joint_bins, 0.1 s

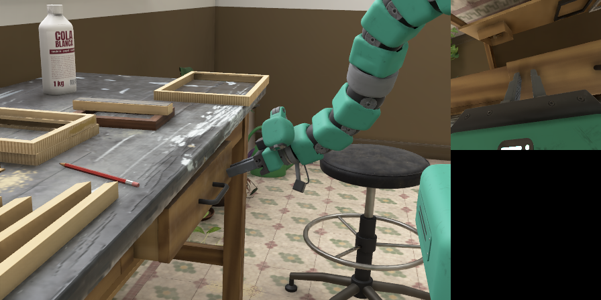R joints -4 24 -27 20 -41 -19 28, 489 546 33, 5 89 -44, -100 5 1, 21. Torso joints 223. Camera -686 281 432, 93 23 -28, 24 -97 2

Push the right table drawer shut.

129 133 131 123 115 130 129 49 128
